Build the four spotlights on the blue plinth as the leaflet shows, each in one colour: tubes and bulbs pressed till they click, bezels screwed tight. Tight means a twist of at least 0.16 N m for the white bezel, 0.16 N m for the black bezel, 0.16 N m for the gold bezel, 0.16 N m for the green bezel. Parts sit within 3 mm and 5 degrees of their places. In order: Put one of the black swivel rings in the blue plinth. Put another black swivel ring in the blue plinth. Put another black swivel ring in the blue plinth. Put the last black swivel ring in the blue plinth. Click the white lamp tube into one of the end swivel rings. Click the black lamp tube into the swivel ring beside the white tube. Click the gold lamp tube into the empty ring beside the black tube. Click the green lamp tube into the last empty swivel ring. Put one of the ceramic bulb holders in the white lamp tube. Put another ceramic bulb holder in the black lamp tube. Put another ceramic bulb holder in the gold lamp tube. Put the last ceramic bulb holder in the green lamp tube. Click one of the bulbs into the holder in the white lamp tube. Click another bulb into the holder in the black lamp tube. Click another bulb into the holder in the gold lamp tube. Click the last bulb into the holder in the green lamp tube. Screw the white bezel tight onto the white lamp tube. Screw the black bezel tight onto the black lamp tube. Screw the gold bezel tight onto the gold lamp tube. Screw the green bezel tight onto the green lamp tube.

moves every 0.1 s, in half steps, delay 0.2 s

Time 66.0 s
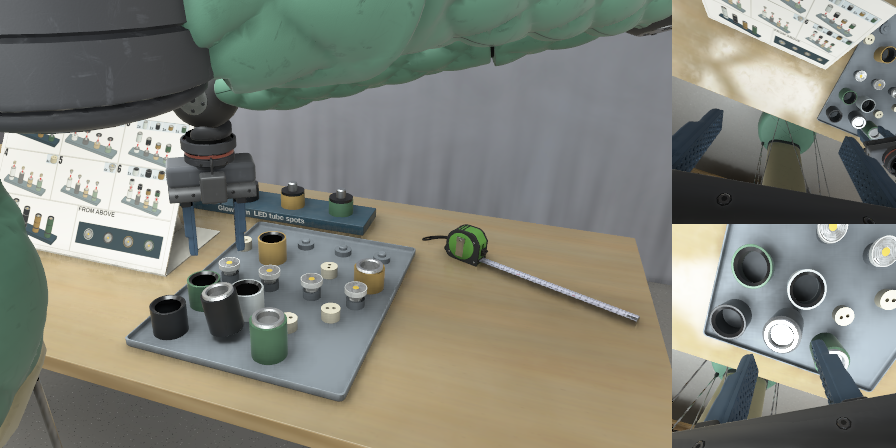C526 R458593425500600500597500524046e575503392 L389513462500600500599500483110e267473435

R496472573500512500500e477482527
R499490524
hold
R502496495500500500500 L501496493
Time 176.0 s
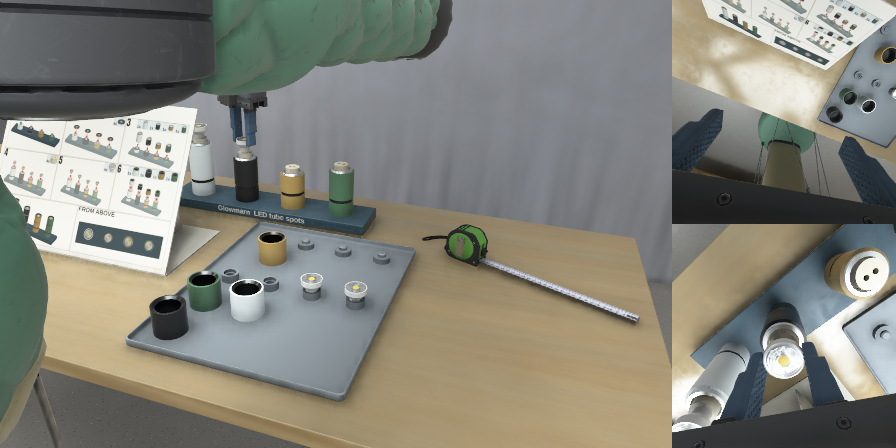C526 R452593539500600500571500430034e521517433 L388513463500600500599500483110e267474435

R501518497
R502522499
R504522498
R503520497
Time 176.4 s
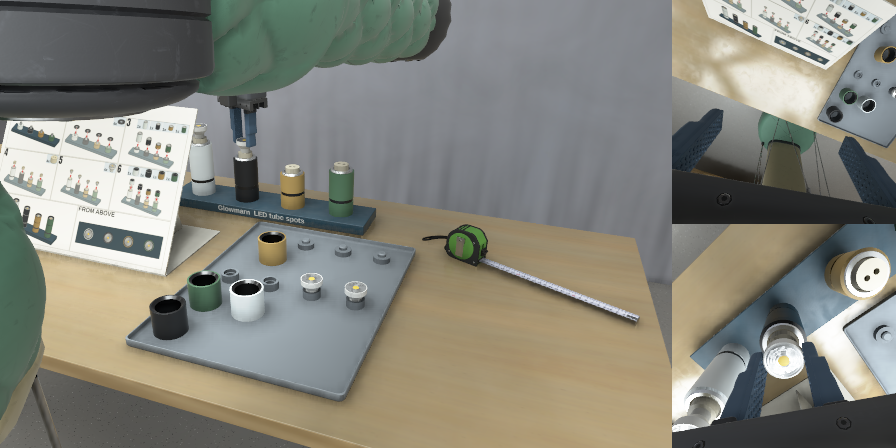C526 R452594539500600500571500430034e520518434 L388513462500600500599500483110e267474435

R503510497
R503502497
R503500497
hold
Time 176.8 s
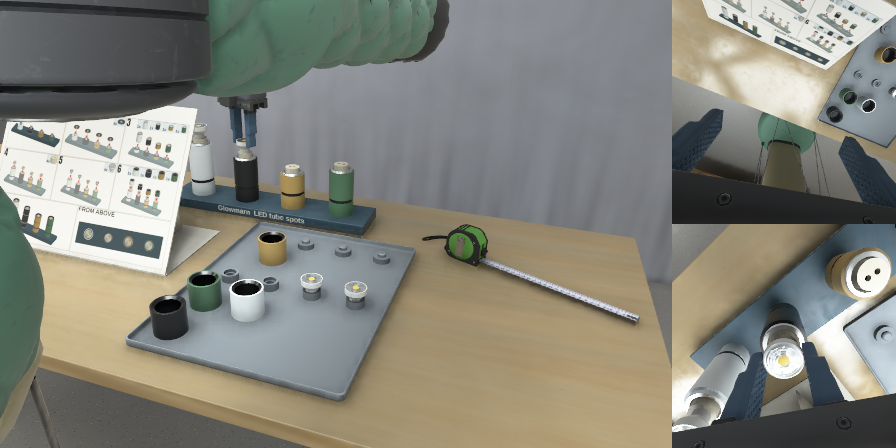C526 R452594539500600500571500430034e520518434 L388513463500600500599500483110e267474436

hold
hold
R502496495
hold
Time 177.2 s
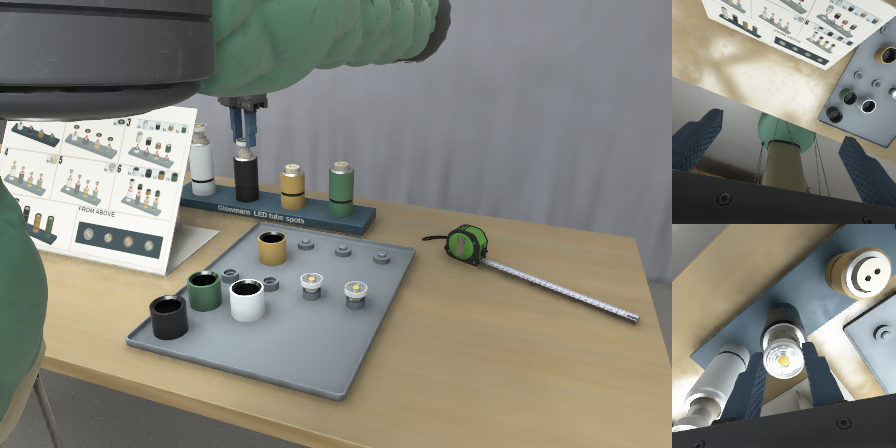C526 R452594540500600500571500430034e520518434 L388513463500600500599500483110e267474435

hold
hold
R501496497500500500514
hold
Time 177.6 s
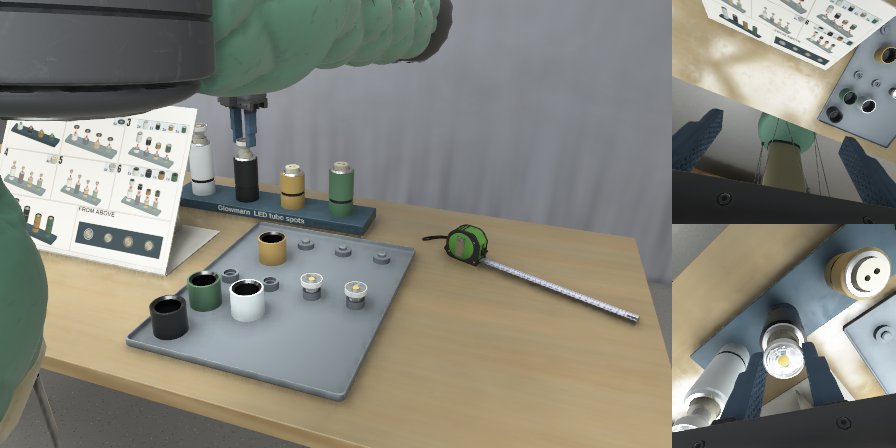C526 R452594539500600500571500430034e521518433 L388513463500600500599500483110e267474435

hold
hold
hold
hold
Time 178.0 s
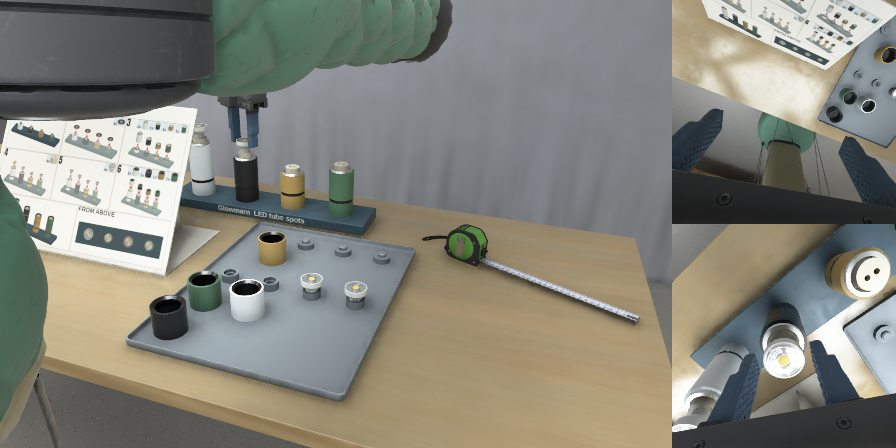C526 R452593539500600500571500430048e521518433 L388513463500600500599500483110e267474435

R503496497
R503484497
R504464494
R512444473500506500500
R524436444500516500500
R536448415501526502500e570482466
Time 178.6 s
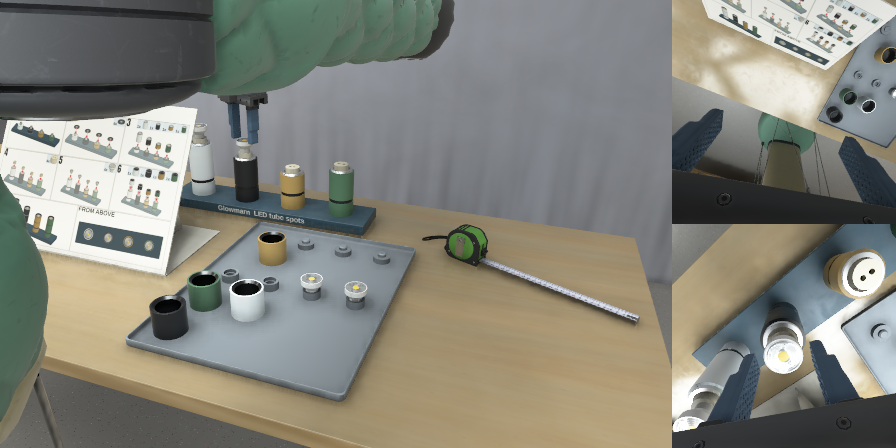C526 R452590539500600500571500430048e521516433 L388513463500600500599500483110e267474435

R547468391501532502500e588488452
R553494380500536500500e588504445
R552514378498536501500e583514440
R549526381498536501500e576518439
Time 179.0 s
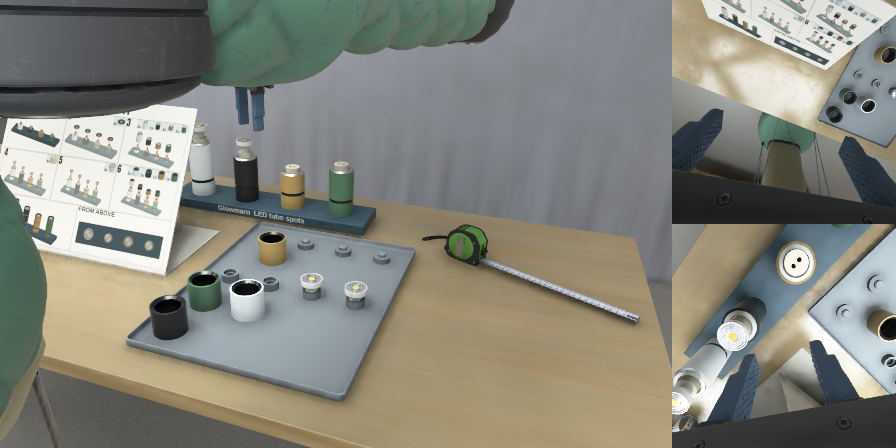C526 R459580523500600501558501418048e540510424 L389513463500600500598500483110e267474435

R546536385498534501500e569526438
R548540382498536501500e566528435
R548540384498534501500e564522431
R550542383498534501500
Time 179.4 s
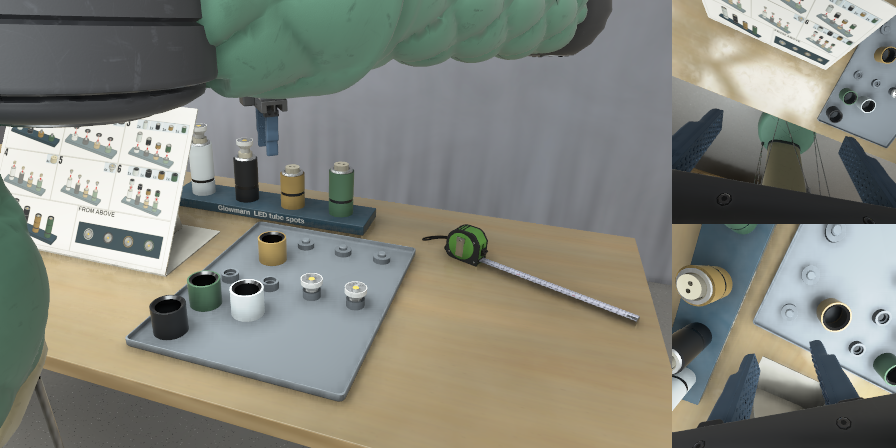C526 R470585496500600501533501406048e560512408 L388513463500600500599500483110e266474435

R549540381498536501500
R547544382498536501500
R544548390498532501500e547524426
R541560402498528501500e534522438
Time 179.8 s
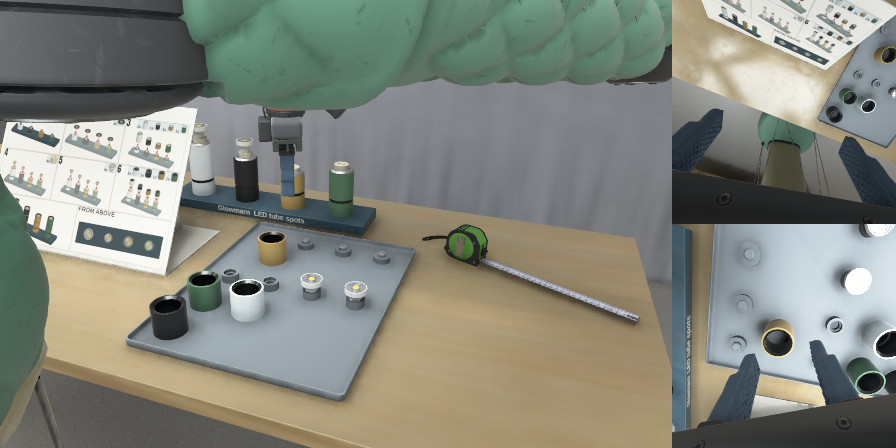C526 R481594471500600501507501400048e576517390 L389513463500600500599500483110e267474435

R533570419500524500500
R520564446499516498500
R509548475497508499500
R501528491
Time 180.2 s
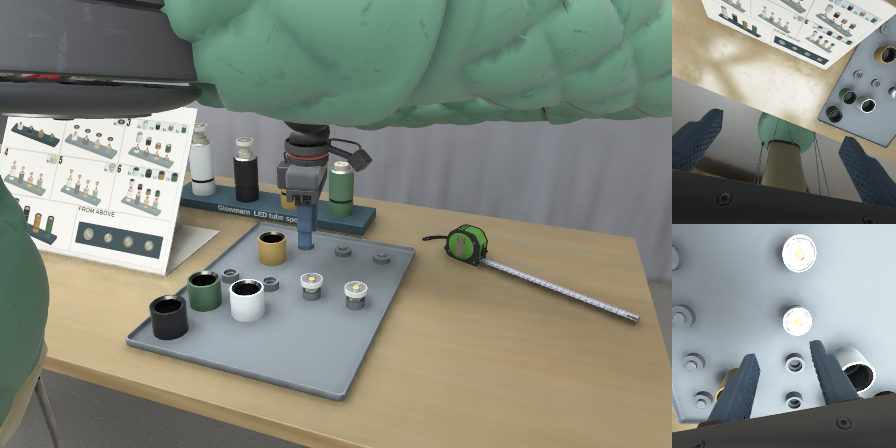C526 R490609448500600501484501401048e586523372 L389513463500600500599500483110e267474435

R498508496500500500500
hold
hold
hold
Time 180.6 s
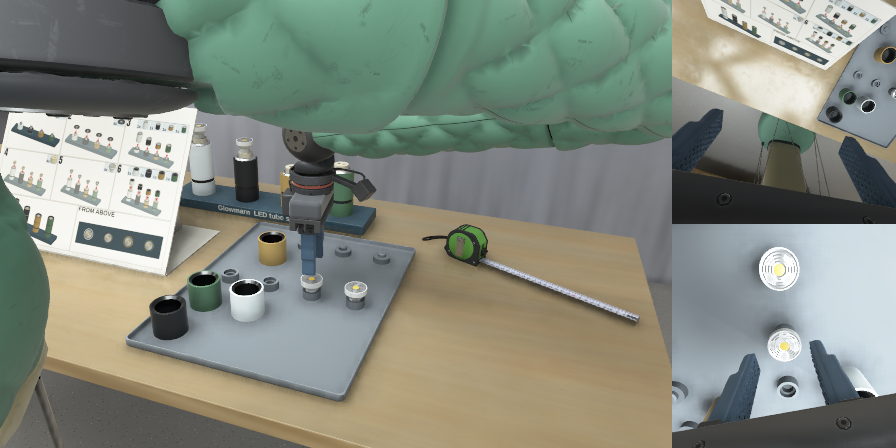C526 R491615447500600500482500402048e586525371 L389513463500600500599500483110e267474435

hold
R497498499 L499498498
R494498501
hold
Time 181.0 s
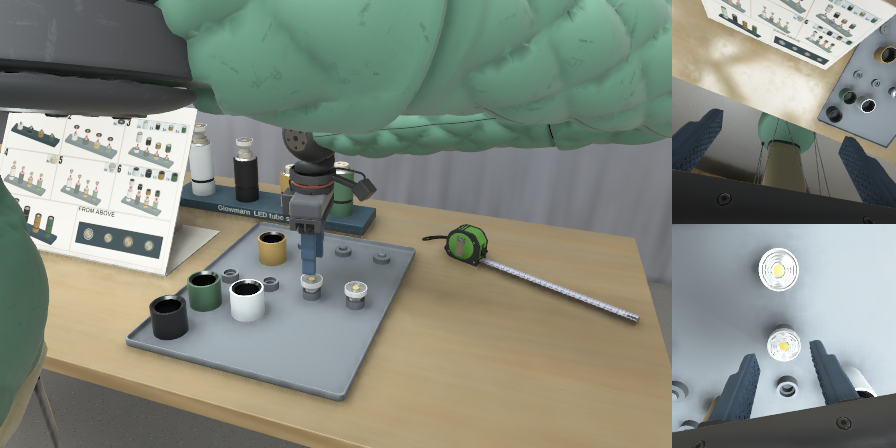C526 R491615447500600500482500402048e586525371 L389513463500600500599500483110e267474435

R497496499
hold
hold
R499510498
R499522498
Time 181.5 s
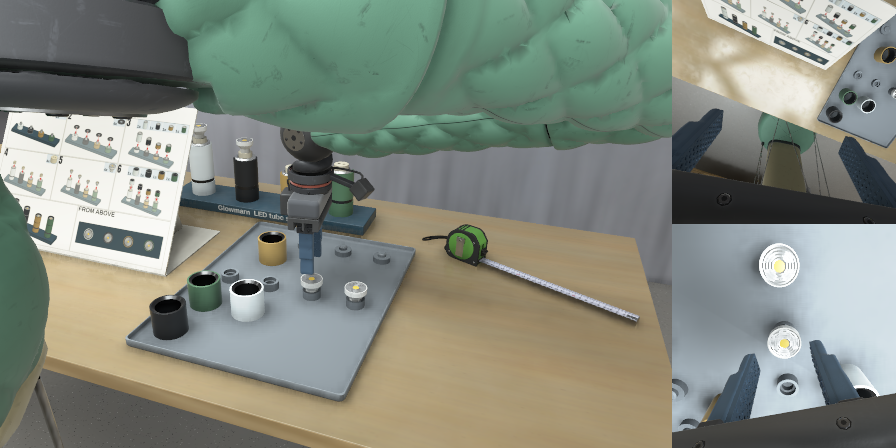C526 R490615447500600500482500402048e586525372 L389513463500600500599500483110e267474435

R499530498
R499532498e492512512
R498528496
R499516498500500500476
